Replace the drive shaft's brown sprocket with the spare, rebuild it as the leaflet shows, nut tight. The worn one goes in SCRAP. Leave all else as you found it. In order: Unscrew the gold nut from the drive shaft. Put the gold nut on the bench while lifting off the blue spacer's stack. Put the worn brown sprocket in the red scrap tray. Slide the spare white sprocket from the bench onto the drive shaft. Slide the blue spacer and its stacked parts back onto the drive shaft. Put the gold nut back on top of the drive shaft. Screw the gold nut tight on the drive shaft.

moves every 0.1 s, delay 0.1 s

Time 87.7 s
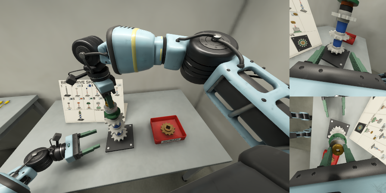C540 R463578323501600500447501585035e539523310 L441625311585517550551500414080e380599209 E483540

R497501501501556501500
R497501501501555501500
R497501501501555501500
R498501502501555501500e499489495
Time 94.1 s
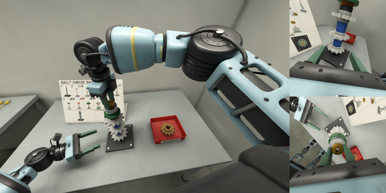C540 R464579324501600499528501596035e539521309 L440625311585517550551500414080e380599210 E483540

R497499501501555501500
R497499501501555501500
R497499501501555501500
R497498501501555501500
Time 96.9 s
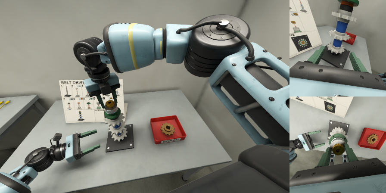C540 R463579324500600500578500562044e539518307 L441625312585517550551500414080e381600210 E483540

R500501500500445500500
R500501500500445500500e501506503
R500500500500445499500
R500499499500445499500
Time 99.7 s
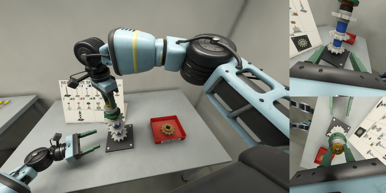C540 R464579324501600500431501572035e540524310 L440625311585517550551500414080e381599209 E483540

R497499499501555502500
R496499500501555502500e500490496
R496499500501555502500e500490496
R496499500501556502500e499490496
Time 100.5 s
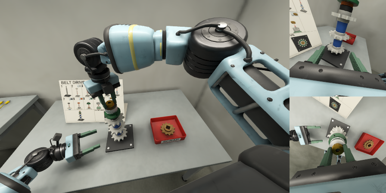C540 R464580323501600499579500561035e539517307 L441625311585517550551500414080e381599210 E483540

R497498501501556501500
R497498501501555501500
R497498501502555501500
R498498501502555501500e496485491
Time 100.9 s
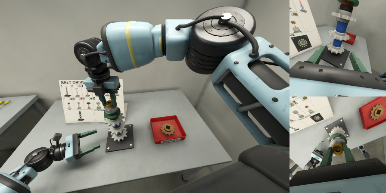C540 R464580323501600499598499482034e538514305 L441625311585517550551500414080e381599210 E483540

R498498501501555501500
R497498501501556501500
R497498501501552501500
R498497501501532501500
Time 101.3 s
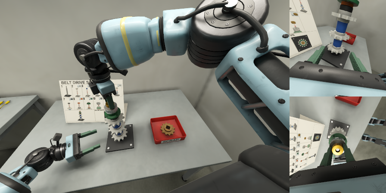C540 R464580324501600499552499415034e536509302 L440625312585517550551500414080e381600210 E483540

hold
hold
R498497500501500501500
hold
R498497500501498501510
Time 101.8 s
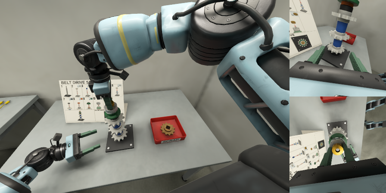C540 R464580323501600499526499404034e535508301 L441625311585517550551500414080e381600210 E483540

R498497500501490501500
R499499501501480501500
R500501501500465500500
R500501500500452499500
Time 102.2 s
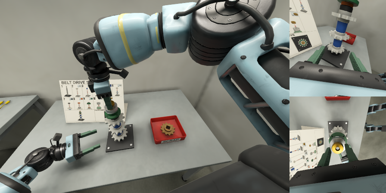C540 R463580324500600500540500409044e536508302 L441625312585517550551500414080e381600210 E483540

R500501500500446499500
R500500500500445500500e504507505
R501500500500445500500
R500500500501445500500
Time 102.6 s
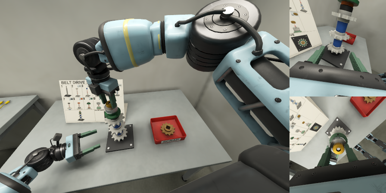C540 R463580324500600500593500464044e538512304 L441625311585517550551499414080e381600210 E483540

R500501500500445499500
R500501500500445499500
R500500500500446500500
R501500500500445500500
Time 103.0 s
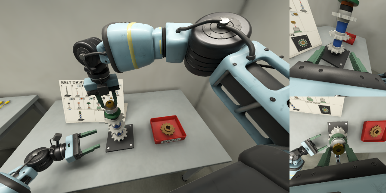C540 R463580323500600500589500545044e539517307 L441625311585517550551500414080e381599210 E483540

R500501500500444499500
R500500500500445499500
R500500500500445500500e501506503
R500500500500446500500
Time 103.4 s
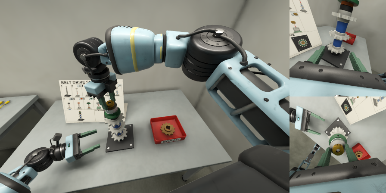C540 R463580323500600500526500596044e539521309 L441625311585517550551500414080e381599210 E483540

R500501500500445500500
R500501500500445499500
R500500500500445499500
R500500500500445500500e500505502
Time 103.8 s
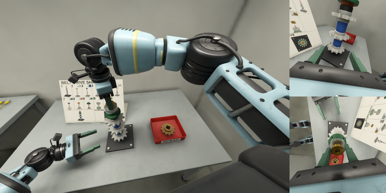C540 R464580324500600500446500584044e540525310 L441625311585517550551500414080e381600210 E483540

R501500500500445500500
R500500500500445499500
R500500500500445499500
R499500500500445500500
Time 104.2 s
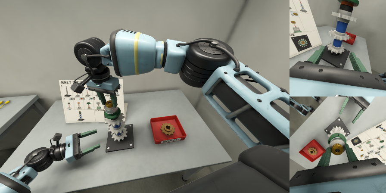C540 R464580324500600500401500517044e540527311 L441625311585517550551500414080e381599210 E483540

R500500500500445500500e501502501
R500501500500449499500
R500500500500468499500
hold
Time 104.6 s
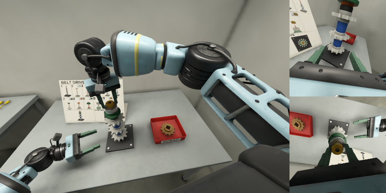C540 R463579324500600500420500440044e540529312 L441625311585517550551500414080e381599210 E483540

hold
R500500500500500500500
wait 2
R500500500500510500460
R500500500500521500460
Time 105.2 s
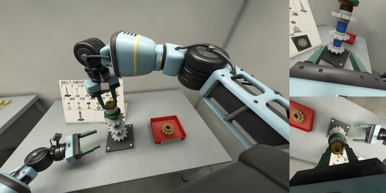C540 R463580324500600500427500432044e540529312 L441625311585517550551500414080e381599210 E483540

R500500500500536500462
R499500499500548501500
R499500498500554501500
R499500498500555501500
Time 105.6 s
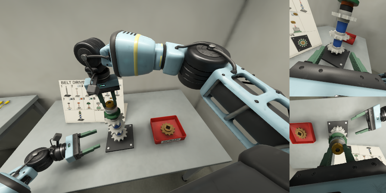C540 R464580324500600500403500476035e540528311 L441625311585517550551500414080e381599210 E483540

R498500498500555501500e500491497
R498499498500555501500
R498499499501556501500
R497499499501555501500
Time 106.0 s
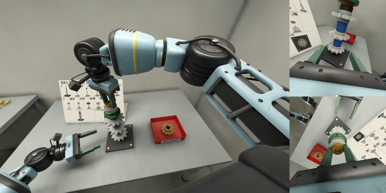C540 R464580324501600500417501556035e540525310 L441625311585517550551499414080e381599209 E483540

R497499499501555502500
R497499499501555502500
R497499500501555502500
R497499500501556501500e499488495
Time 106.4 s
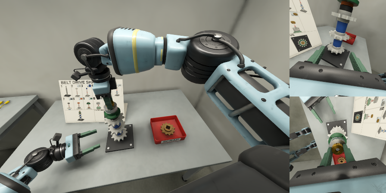C540 R464580324501600500486500599034e540523310 L440625311585517550551500414080e380599209 E483540

R497499500501555501500
R497499500501555501500
R497499501501555501500
R497499501501556501500
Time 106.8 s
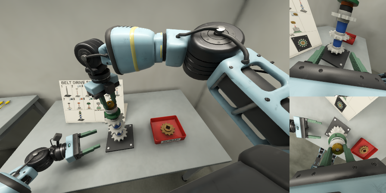C540 R464580323501600499565500576034e539519308 L440625312585517550551500414080e381600210 E483540

R497499501501555501500
R497499501501555501500e497486492
R497498501501556501500
R497498502501556501500
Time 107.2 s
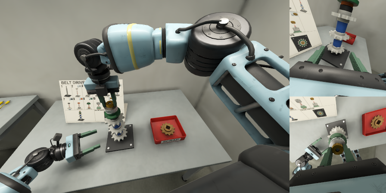C540 R464580323501600499600499504034e538515306 L440625312585517550551500414080e381600210 E483540

R498498502501555501500
R498498501502555501500
R498498501502556501500
R498498501501552501500
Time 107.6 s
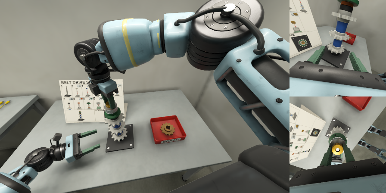C540 R464580323501600499569499428034e537511303 L441625311585517550551500414080e381599210 E483540

R498498501501535501500
R498498501501515501500
hold
R499498501501501501500
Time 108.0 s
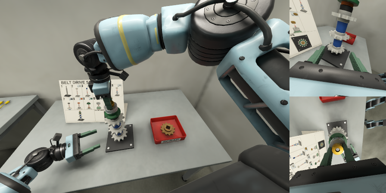C540 R464580323501600499523499403034e535508301 L441625311585517550551500414080e381599210 E483540

hold
hold
R498498501501490501510
R499498501501479501500
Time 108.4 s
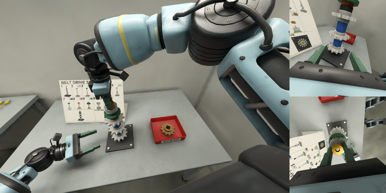C540 R464580323501600499522499402034e536508301 L441625311585517550551500414080e381599210 E483540

R499498500501464500500
R500501500500451499500
R500501500500446499500
R501501500500445500500
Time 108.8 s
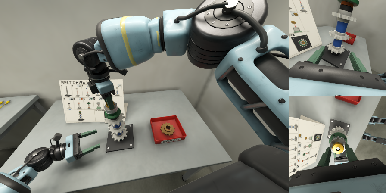C540 R463580324500600500567500426044e537511303 L441625312585517550551500414080e381600210 E483540

R501501500500445500500e504507505
R500500500500445500500
R499500500500445500500
R500500500501445499500
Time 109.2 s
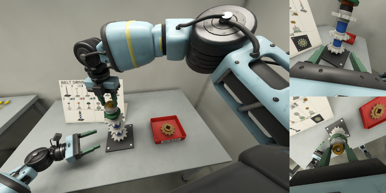C540 R463580323500600500600500500044e538515306 L441625311585517550551500414080e381599210 E483540

R501501500501445499500
R500500500500445500500
R500501500500445500500
R500500500500445499500
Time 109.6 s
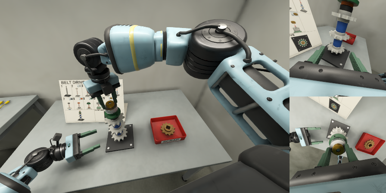C540 R463580324500600500567500574044e539519308 L441625311585517550551500414080e381599210 E483540

R500500500500445499500e501506502
R500500500500445499500
R500501500500446499500
R500501500500445500500
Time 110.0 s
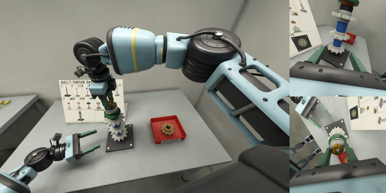C540 R464579323500600500489500599044e540522309 L441625311585517550551500414080e381599210 E483540

R500500500500445500500
R500500500500445499500e500504501
R500500500500445499500
R500500499499445499500
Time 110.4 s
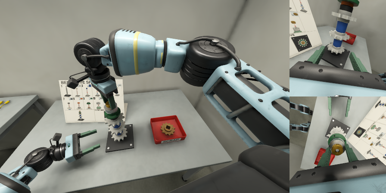C540 R463580324500600500419500559044e540526311 L441625311585517550551500414080e381599210 E483540

R500501500499445499500
R500500500500445500500
R500500500500445500500
R500500500500447500500
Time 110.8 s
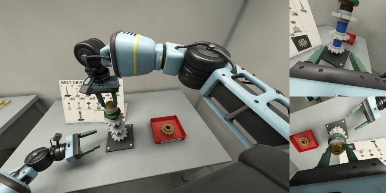C540 R463580324500600500402500479044e540529312 L441625311585517550551500414080e381600210 E483540

R500500500500454499500e499502500
R500500500500465499500
R500500500500480500500
hold
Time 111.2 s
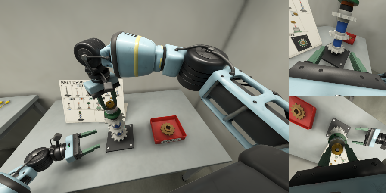C540 R463580324500600500438500422044e540530312 L441625311585517550551499414080e381599210 E483540

hold
hold
R500500500500509500460
R500500500500521500460
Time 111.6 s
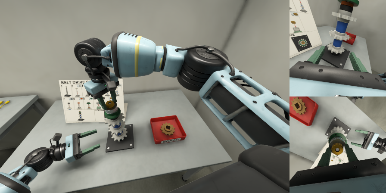C540 R463580324500600500442500418044e540531312 L441625311585517550551500414080e381599210 E483540

R500500500500536500460
R499500499500548500500
R499500499500554500500e500492498
R499500499500555501500
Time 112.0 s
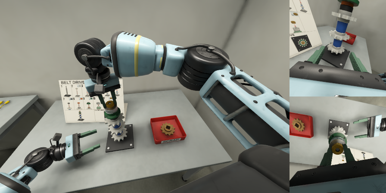C540 R464580324500600500410500457034e540530312 L441625311585517550551500414080e381599209 E483540

R499500498500555501500
R498500498501555501500
R498500498501554501500
R498500499500555501500
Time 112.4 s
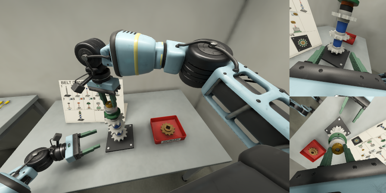C540 R464580324500600500408501538034e540527311 L441625311585517550551500414080e381599209 E483540

R497500499500555501500e500492497
R497500499501555501500
R497499499501555502500
R497499500501555502500
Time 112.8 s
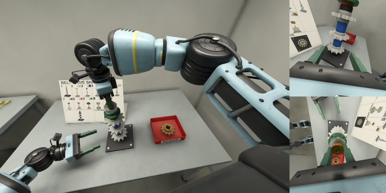C540 R464580324501600499467501594034e539524310 L440625311585517550551500414080e381599210 E483540

R496499500501555501500e499491496
R496499500501555501500e499489495
R496499501502555501500e498489495
R496499501502556501500e499489495
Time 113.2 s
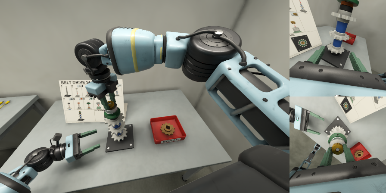C540 R464580323501600499547501588034e539521309 L440625311585517550551500414080e380600210 E483540

R497499501502555501500e498489495
R497499502502555501500
R497499502502555501500
R497499502502555501500
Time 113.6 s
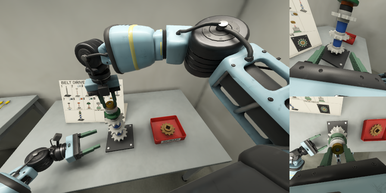C540 R464580323500600498597500524034e539517307 L441625311585517550551500414080e381600210 E483540

R497498502501555500500
R498498502501555501500e495485491
R498498502501556501500
R498498501500556501500
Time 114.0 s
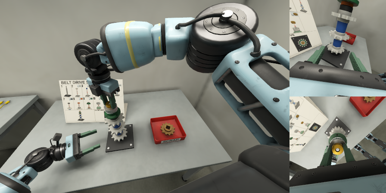C540 R464581323500600500584500445035e538512304 L440625312585517550551500414080e381599210 E483540

R498498501500548501500
R498498501501536501500
R499499501500522501500
R499499501
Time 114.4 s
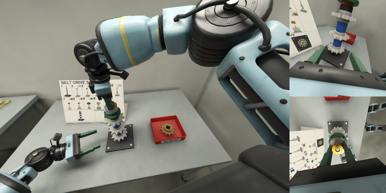C540 R464581323500600500530500404036e536508301 L441625312585517550551500414080e381600210 E483540

hold
hold
R500496501501501500540
R500491501501501500540
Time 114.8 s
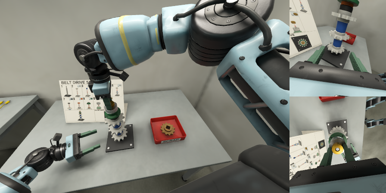C540 R463581323500600499523499403035e536508301 L441625312585517550551500414080e381600210 E483540

R500482500500501500540
R502478499500499500540
R509477501500494500540
R518479504500489500528
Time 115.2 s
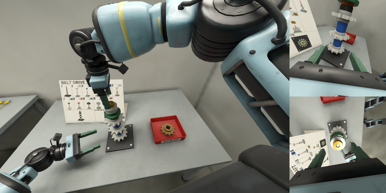C540 R464572324500600500524500403089e537506300 L441625312585517550551500414080e381600210 E483540

R532485507500481500500
R543489509500473499500
R545492510500471499500
R540493509500474500500
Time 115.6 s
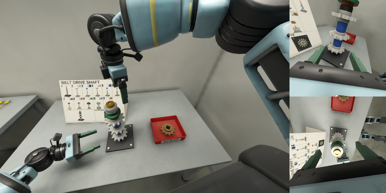C540 R479566327500600500554500416110e550502302 L441625312585517550551500414080e381600210 E483540

R529495506500481500500
R517497504500489499500
R507499502500495499500
hold
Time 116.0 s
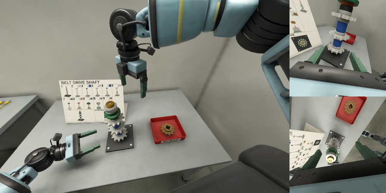C540 R490564330500600500573501432110e563502304 L440625312585517550551500414080e381600210 E483540

hold
hold
hold
hold
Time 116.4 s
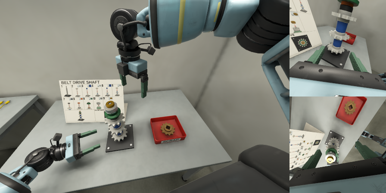C540 R490564330500600500574500432110e563502304 L441625312585517550551500414080e381600210 E483540

hold
hold
hold
hold
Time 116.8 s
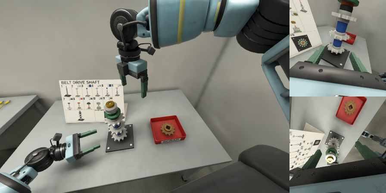C540 R490564330500600500574500432110e563502304 L441625312585517550551500414080e381600210 E483540

done
